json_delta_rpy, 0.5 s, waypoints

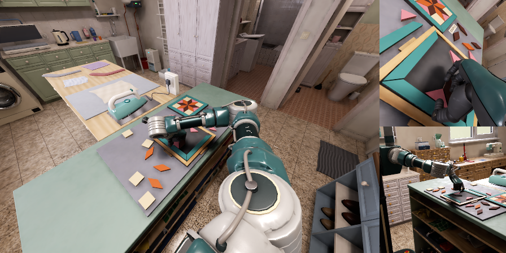R 451 -343 41, 0 0 -100, 10 -99 0, 25, tips 17 19 107, 17 74 108, 6 43 68, -10 42 59, -21 39 53. Base. Head -48 44. Camera 107 -66 574, 48 -54 -70, -75 -66 0

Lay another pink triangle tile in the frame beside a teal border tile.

{"arm": {"position": {"x": 97.3, "y": -64.0, "z": 30.4}, "rotation": {"roll": 0.2, "pitch": 0.0, "yaw": 35.2}, "grip": 0.25, "thumb": {"thumb_x": -0.1, "thumb_y": 0.5, "thumb_z": -0.5}, "index": {"index_x": -0.1, "index_y": 0.3, "index_z": -1.0}, "middle": {"middle_x": 0.0, "middle_y": 0.6, "middle_z": 6.1}, "ring": {"ring_x": 0.1, "ring_y": -0.4, "ring_z": 6.2}, "little": {"little_x": 0.5, "little_y": -0.3, "little_z": 5.6}}, "base": {"forward": 0.0, "left": -0.2, "turn_left": 0.0}}
